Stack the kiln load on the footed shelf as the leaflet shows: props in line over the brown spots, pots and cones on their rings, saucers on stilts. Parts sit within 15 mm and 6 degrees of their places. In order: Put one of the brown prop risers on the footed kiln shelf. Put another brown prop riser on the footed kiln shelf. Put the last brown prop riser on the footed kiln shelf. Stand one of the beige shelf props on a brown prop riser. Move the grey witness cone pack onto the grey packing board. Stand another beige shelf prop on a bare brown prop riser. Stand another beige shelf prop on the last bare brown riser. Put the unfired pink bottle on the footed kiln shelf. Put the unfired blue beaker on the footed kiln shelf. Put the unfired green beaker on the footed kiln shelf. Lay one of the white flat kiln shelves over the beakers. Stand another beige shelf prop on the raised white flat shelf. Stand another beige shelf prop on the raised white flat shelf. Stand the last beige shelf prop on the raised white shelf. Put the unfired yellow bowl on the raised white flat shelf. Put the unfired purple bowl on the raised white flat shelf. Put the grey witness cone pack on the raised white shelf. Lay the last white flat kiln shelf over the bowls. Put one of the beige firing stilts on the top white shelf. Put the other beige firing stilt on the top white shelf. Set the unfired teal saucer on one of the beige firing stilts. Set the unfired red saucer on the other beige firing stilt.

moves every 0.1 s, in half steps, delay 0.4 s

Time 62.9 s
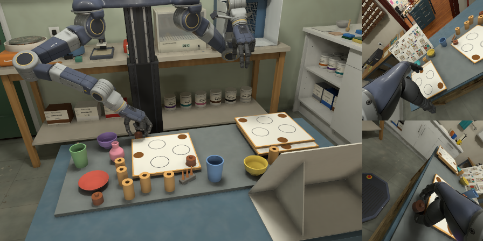C529 R449656501500600500598500517049t515515624i524578625m506579625r490540566l478539559e351583509 L556591530500600500482500598096t515512623i523394624m506394625r490460566l479461560e559598605

R499500502t500509500i500491500m500492500
R499502502t500512500i500488500m500488500
Rt500512500i500487500m500488500
Rt500510500i500494500m500490500
Rt501500500i499499500m500499500
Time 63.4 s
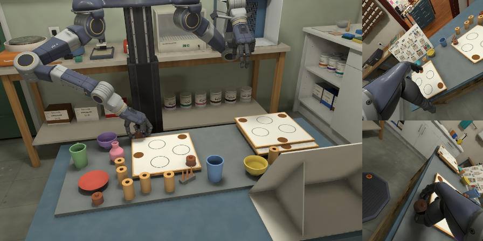C529 R449657501500600500599500517048t515515624i524578625m506578625r490540566l478539559e351583509 L556591530500600500482500598096t515512623i523394624m506394625r490460566l479461560e558599605

Rt501505498i499497498m500498498r500500499l501500499
Rt501511497i499495498m500496497r500500497l501500497
Rt501513497m500495498
R499492502t501513497i499494499m500494498r500500497l501500497
